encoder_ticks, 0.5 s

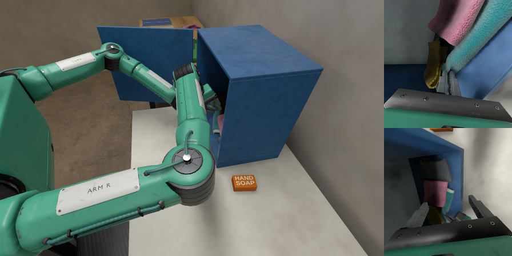R joints 96 15 -90 82 -110 86 167, 714 -14 215, 43 -7 -90, -89 14 -43, 96. L joints 91 25 -117 79 -158 42 8, 845 135 81, 86 -8 -50, -50 2 -87, 4. Torso joints 594. Base. Camera 371 -522 725, 33 63 -70, 89 -46 0
3136,2217,1022,2986,796,3029,3952,96,3079,2332,718,2945,253,2521,2140,4,594,0,0,2048

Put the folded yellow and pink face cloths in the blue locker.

3136,2217,1022,2986,796,3029,3952,95,3073,2362,723,2997,225,2547,2155,6,594,0,0,2048
